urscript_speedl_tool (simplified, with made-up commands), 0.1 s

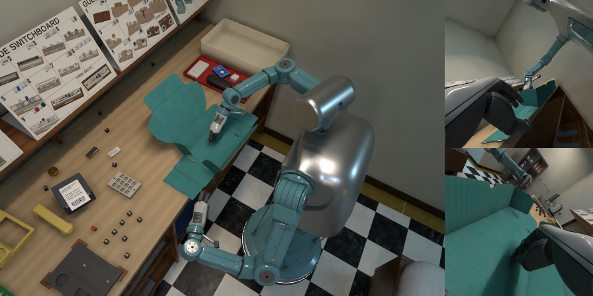R 56 1200 912, -14 99 -1, -51 -9 -86, 0, tips 12 53 120, 21 43 122, 9 57 126. L 33 1173 564, 24 60 76, 7 77 -63, 39, tips 15 -20 125, 21 -74 126, 4 -74 126. Base. Camera 2017, 7 81 58, 100 -8 0

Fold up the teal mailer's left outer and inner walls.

right: speedl(in_tool([0.000, 0.000, 0.000, 0.00, 0.00, 0.00]), a=5)
right: rq_move(255)
right: set_thumb([0.000, 0.000, 0.000])
right: set_index([0.000, 0.000, 0.000])
right: set_middle([0.000, 0.000, 0.000])
left: speedl(in_tool([-0.032, 0.106, 0.024, 0.34, -0.17, -0.12]), a=5)
left: rq_move(137)
left: set_thumb([-0.001, -0.044, 0.000])
left: set_index([0.000, 0.032, 0.000])
left: set_middle([0.000, 0.032, 0.000])
set_base([0.000, 0.000, 0.00])
